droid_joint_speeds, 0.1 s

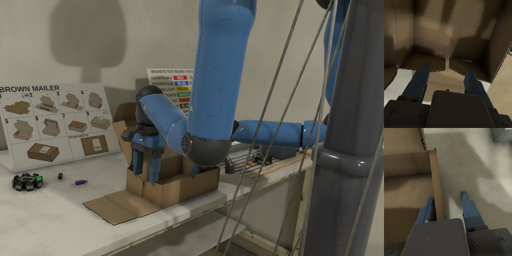R joints -26 -18 103 -25 -58 28, 417 -136 30, 57 -11 -81, 6 -98 18, 44. L joints -17 -4 106 0 -103 -71, 395 119 80, 0 0 -100, -100 -3 0, 62. Torso joints 768. Base. Camera -376 738 467, 68 -70 -23, -70 -71 9

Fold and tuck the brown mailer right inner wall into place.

[0.13, -0.06, 0.09, 0.25, 0.13, -0.22, 0.53, 0.01, -0.01, 0.01, 0.00, 0.00, -0.01, 0.34, 0.000, 0.000, 0.000, 0.00]
